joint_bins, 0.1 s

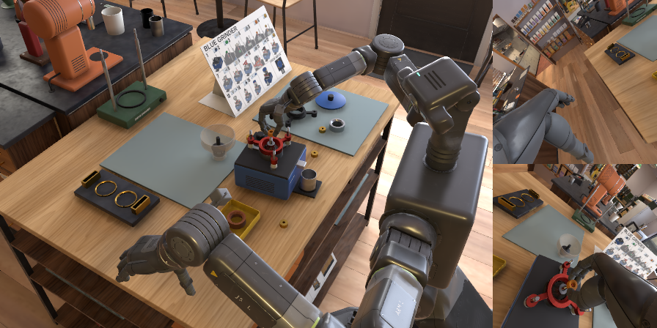R joints 103 52 -95 116 61 -82 79, 490 -212 203, 0 0 -100, 98 -21 0, 12, tips 15 34 124, 24 61 125, 6 61 124, -11 43 56, -22 42 51. L joints 11 109 18 94 106 -78 9, 398 487 408, 0 0 -100, -100 0 0, 96, tips 15 12 123, 21 -106 124, 4 -106 125, -13 -107 122, -28 -104 102. Torso joints 297. Base. Camera 27 858 1142, 34 -65 -68, -90 -44 -2

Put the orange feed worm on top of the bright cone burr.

126 128 127 128 125 129 129 0 128 128 128 128 128 128 128 128 128 128 128 128 128 128 128 128 128 128 128 128 128 128 255 128 128 128 128 128 128 128 128 128 128 128 128 128 128 128 128 128 128 128
